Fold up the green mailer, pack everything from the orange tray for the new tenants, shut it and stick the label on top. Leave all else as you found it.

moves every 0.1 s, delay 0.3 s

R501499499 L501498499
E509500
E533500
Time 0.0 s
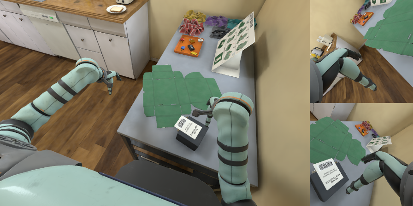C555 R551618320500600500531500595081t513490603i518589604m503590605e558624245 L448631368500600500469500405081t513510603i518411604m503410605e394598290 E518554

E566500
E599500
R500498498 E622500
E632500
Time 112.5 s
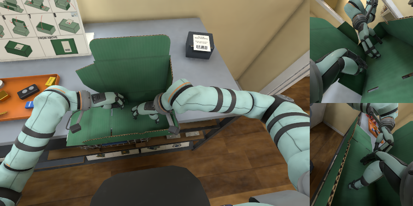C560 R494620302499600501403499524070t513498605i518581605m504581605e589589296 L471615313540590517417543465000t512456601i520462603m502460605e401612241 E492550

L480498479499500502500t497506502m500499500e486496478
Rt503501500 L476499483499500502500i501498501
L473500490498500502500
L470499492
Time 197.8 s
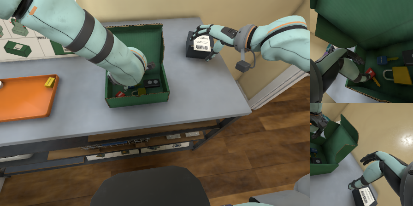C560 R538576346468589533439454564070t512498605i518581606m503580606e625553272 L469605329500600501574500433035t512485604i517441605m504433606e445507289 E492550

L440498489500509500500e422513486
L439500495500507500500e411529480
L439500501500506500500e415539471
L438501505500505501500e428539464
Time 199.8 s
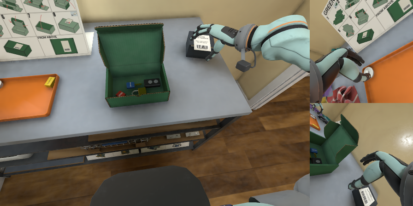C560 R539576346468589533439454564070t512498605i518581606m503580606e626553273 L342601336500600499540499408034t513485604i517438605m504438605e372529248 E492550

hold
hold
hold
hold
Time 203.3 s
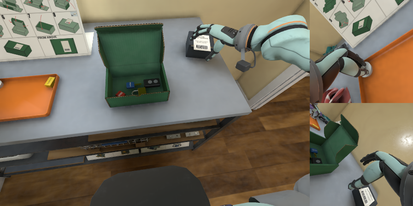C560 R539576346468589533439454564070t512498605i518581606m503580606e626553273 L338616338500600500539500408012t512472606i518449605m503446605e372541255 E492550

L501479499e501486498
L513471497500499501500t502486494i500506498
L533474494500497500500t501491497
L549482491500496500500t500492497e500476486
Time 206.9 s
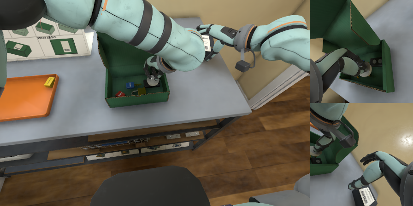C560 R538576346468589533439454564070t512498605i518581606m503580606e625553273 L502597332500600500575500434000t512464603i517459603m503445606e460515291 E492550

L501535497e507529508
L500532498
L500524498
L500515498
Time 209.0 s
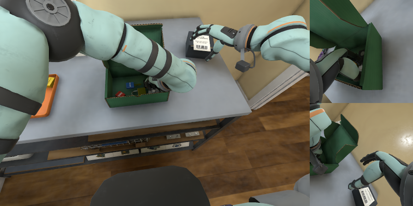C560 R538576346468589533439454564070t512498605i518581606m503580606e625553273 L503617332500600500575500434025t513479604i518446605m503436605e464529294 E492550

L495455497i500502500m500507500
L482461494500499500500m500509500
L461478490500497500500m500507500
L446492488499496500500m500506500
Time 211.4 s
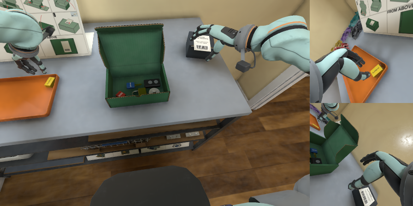C560 R539576346468589533439454564070t512498605i518581606m503580606e626554272 L391601341501600499600499491026t513480604i518442606m504442605e395519277 E492550

hold
hold
hold
hold
L499499498
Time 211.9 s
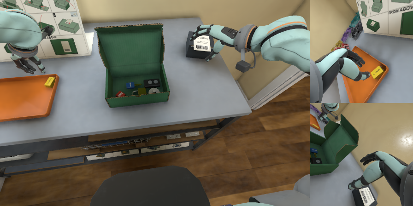C560 R539576346468589533439454564070t512498605i518581606m503580606e626554272 L391601342500600500600500491026t513480604i518442606m504442605e394519277 E492550

hold
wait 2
L499511497t499503500i500496500m499496500
L498523496500502500500
L497527495
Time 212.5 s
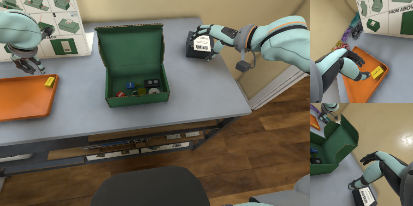C560 R539576346468589533439454564070t512498605i518581606m503580606e626554272 L390601342500600500600500491026t513480604i518442606m504442605e394519277 E492550

L497525495501502500500
L499515496t500501500
hold
hold
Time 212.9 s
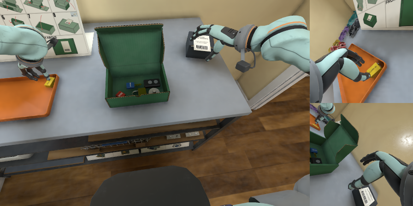C560 R539576346468589533439454564070t512498605i518581606m503580606e626554272 L389611340500600500599500489032t512483604i518438606m503438605e394524278 E492550

hold
hold
L499504500
L499508500
L500510500
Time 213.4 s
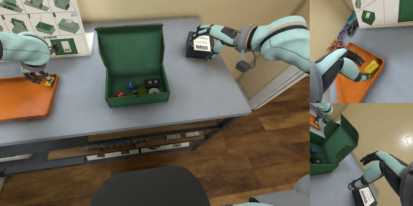C560 R539576346468589533439454564070t512498605i518581606m503580606e626554273 L389614340500600500599500488033t512483604i518438606m503438605e393526279 E492550

L500509500
L500505499
hold
hold
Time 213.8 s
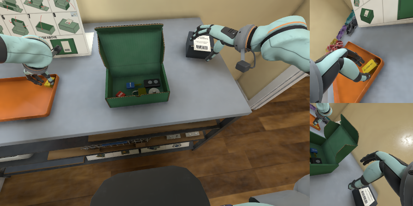C560 R539576346468589533439454564070t512498605i518581606m503580606e626554272 L389617340500600500599500488033t512484604i518438606m503438605e394528280 E492550

hold
Lt500496501i500506500m500506500
hold
Lt500495500i500506500
Lt500494500i500507500m500506500
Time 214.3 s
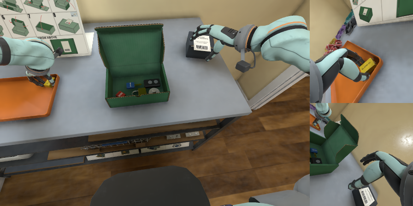C560 R539576346468589533439454564070t512498605i518581606m503580606e626554273 L389619340500600500599500488032t512483604i518438606m503438605e394529280 E492550

Lt500499500i500507500m500501500
Lt501494499i500504499m501502499
Lt501486496i500507497m501504498
Lt502479493i499510495m501506497
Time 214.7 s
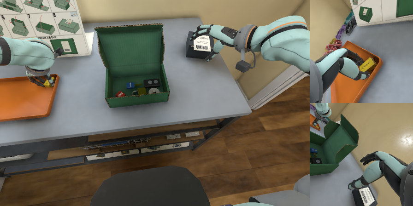C560 R539576346468589533439454564070t512498605i518581606m503580606e626554272 L389619340500600500599500488024t512480605i518444606m503443606e394529280 E492550

L500490499t502479493i499512495
L501475499500501500500t502479493i499513495m500508497
L512469494500506500500t502480494i500514496
L532473487500514500500
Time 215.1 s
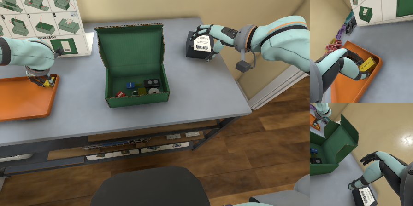C560 R539576346468589533439454564070t512498605i518581606m503580606e626554272 L389619340500600500599500488022t513479605i518445605m504444605e394529280 E492550

L547478483500520500500
L554483481499523500500
L557486480499524500500e510483500
L558487480499524499500e513485503
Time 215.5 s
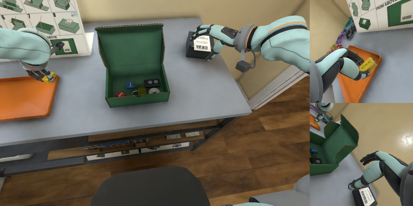C560 R539576346468589533439454564070t512498605i518581606m503580606e626554272 L399607337500600501596501473021t513478605i518445605m504444605e393521276 E492550

L559487480499525499500
L559486480500525500500
L559489485500525500500
L561493494499526499500
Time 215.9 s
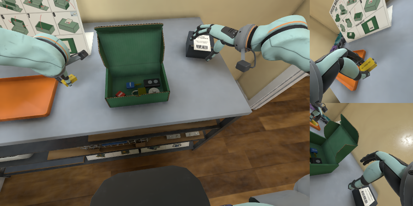C560 R539576346468589533439454564070t512498605i518581606m503580606e626554272 L424601329500600501580501440021t513478605i518446606m504444605e396513275 E492550

L562496502499526499500
L561498507500525499500
L558499512500521499500
L552499518500515499500
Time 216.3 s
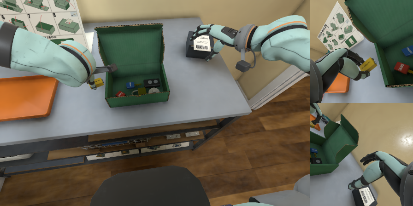C560 R539576346468589533439454564070t512498605i518581606m503580606e626554273 L450597325499600500551501414021t513478605i518446606m504444605e405510280 E492550

L549498521500510499500
L548499523500508499500
L547499524501507499500
L547499524501507499500
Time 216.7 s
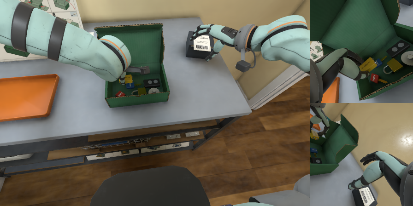C560 R539576346468589533439454564070t512498605i518581606m503580606e625554273 L475597331499600500526500403021t513478605i518446606m504444605e419513288 E492550

L536499518501505499500
L516499508
L503498501501501498500
hold
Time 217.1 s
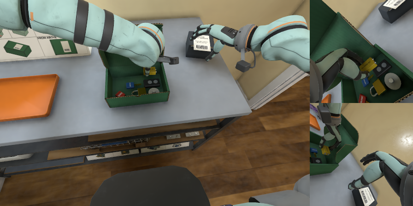C560 R538576346468589533439454564070t512498605i518581606m503580606e625554272 L495597342499600500516500401021t513478605i518446606m504444605e435519294 E492550

hold
hold
L497514499
L494529498e503516505
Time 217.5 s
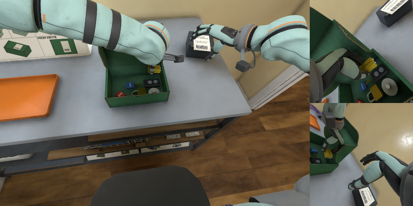C560 R538576346468589533439454564070t512498605i518581606m503580606e625554273 L498597343500600500515500401021t513478605i518446606m504444605e437521295 E492550

L494531499e503518505
L496527499e502520505
L498520498
L499513498
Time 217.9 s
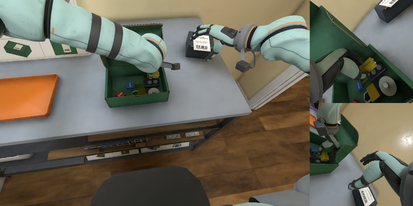C560 R538576346468589533439454564070t512498605i518581606m503580606e625554273 L496606343500600500515500401021t513478605i518446606m504444605e438524296 E492550

L499506498
hold
L499498499
hold
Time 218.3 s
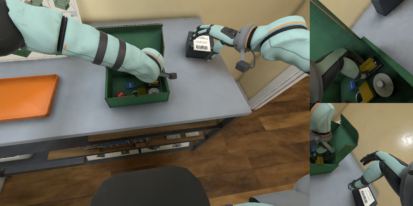C560 R538576346468589533439454564070t512498605i518581606m503580606e625554272 L496614343500600500515500401021t513478605i518446606m504444605e438531298 E492550

hold
hold
L499498499
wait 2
Rt501503500i500496500m500495500 Lt501489497i499507498m500503499
Rt501509500i500490500m500490500 Lt500499500i500501500m500501500
Rt501509499i500490499m500489499 Lt500501500i500499500m500499500
Rt500508499i500490499m500493499 Lt500501500i500498500m500498500
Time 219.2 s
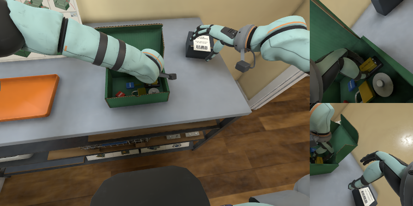C560 R538576346468589533439454564070t512498605i518581606m503580606e625554273 L495615343500600500515500401021t513478605i518446606m504444605e438531298 E492550

Rt500507500i500497500m500495500 Lt500501500i500498500m500497500
Rt500504500i500496500m500497500 Lt500502500i500497500m500497500
Rt500503500m500499500 Lt500507500i500492500m500493500
Rt501513498i499489499m500496499 Lt500506500
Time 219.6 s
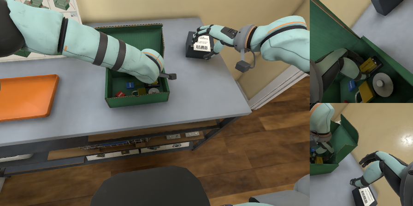C560 R538576346468589533439454564051t513507605i518570605m504570605e625554273 L495615343500600500515500401025t513481605i518444606m504443605e438531298 E492550

Rt500502500i500498500m500499500 Lt500504500m500496500
Rt500499500i500501500
hold
hold
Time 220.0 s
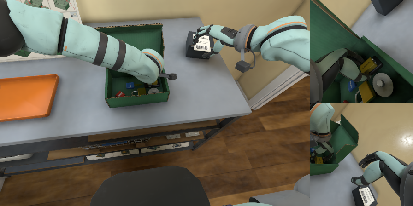C560 R538576346468589533439454564041t513513604i518565605m504567605e625554273 L495614343500600500515500401036t513485605i518437606m503437605e438531298 E492550

L499490499
L499474499
L495464495
L488460490500501500500
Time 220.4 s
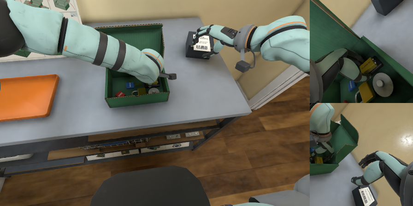C560 R538576346468589533439454564041t513513604i518566605m504566605e625554273 L495614343500600500515500401039t513486605i518435606m503436605e438531298 E492550

L478468484500502500500
L466484477501503500500
L458496471501504500500
L456499469501504500500
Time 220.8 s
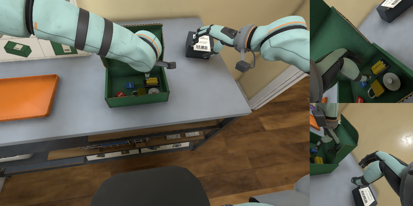C560 R538576346468589533439454564041t513512604i518566605m504566605e625554273 L492599341500600501514501401039t513486605i518435606m503436605e433522295 E492550

R489488496500503500500 L456499471501504500500e456495480
R473469492499507499500 L455500474502506500500e454499476
R462457490498509498500 L452500479503508500500
R457454489498510498500 L449500485503510499500
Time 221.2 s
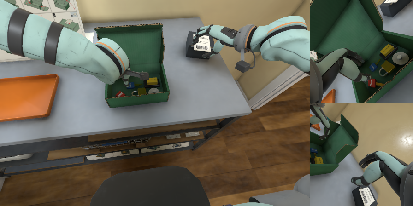C560 R538576346468589533439454564041t513512604i518566605m504566605e625554273 L474597329501600504508504400039t513486605i518435606m503436605e416516289 E492550

R453459494498510499500 L448501493504514498500
R449468503499509499500 L450502501507518498500
R446476511499509498500 L457504514509523498500
R445481516499509498500 L467507529511528497500e483513478
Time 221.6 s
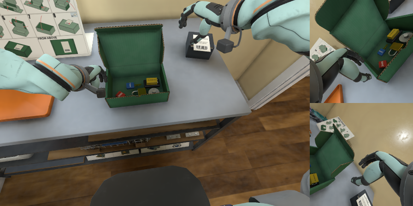C560 R521558343475590535448457574041t513512604i518566605m504566605e615552288 L453597322503600509493509401039t513486605i518435606m503436605e392518275 E492550

R444485518499508499500 L479511539512528497500e497515503
R444488518499507500500 L490514543510523498500
R444494512500506500500 L503516544506515499500
R443504502 L515518543503506499500
